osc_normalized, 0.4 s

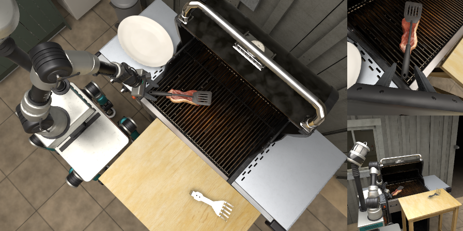R 228 452 4, 36 28 -89, 61 -79 0, 62. Camera 554 247 1248, -13 15 -98, 72 70 1

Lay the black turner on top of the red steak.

[-0.021, -0.020, 0.094, 0.000, 0.000, 0.000, 0.03]
